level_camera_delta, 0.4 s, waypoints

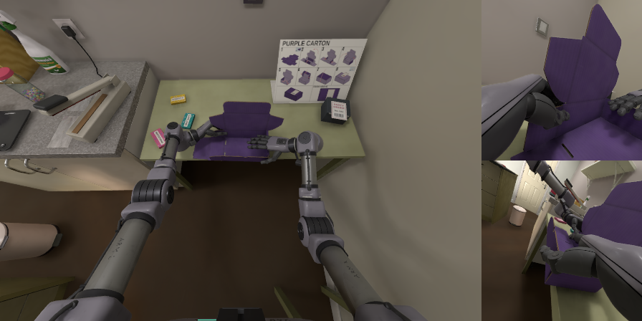R 122 703 339, -31 95 -2, -89 -29 34, 73, tips 69 60 101, 30 143 97, 5 153 102, -20 145 98, -44 123 85. L -78 674 455, 87 50 -2, -26 43 -86, 0, tips 18 -43 124, 21 -58 125, 5 -50 124, -11 -46 119, -29 -52 109. Base. Head 0 66. Camera 1511, 0 91 41, 100 0 0

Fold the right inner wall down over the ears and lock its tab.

R500518500500500500500t501499501i500500500m500500500r500500500l500501499 L500500500499500500500t502466481i498524488m500509495r500500500l500500500 B500500500
